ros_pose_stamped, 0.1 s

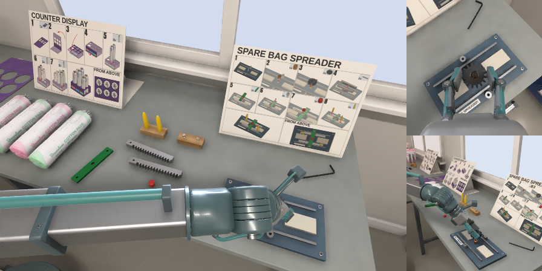R 474 -835 81, 53 -36 -77, -56 -83 0, 53. Base. Camera 178 -721 617, 64 18 -75, 29 -96 2
pose: {position: {x: 0.4737, y: -0.8353, z: 0.0809}, orientation: {x: 0.898, y: -0.277, z: 0.325, w: 0.099}}
gripper: {position: 0.0525}
base: {forward: 0.0000, left: 0.0000, turn_left: 0.000}

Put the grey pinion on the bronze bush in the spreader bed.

pose: {position: {x: 0.4737, y: -0.8353, z: 0.0779}, orientation: {x: 0.898, y: -0.278, z: 0.325, w: 0.100}}
gripper: {position: 0.0417}
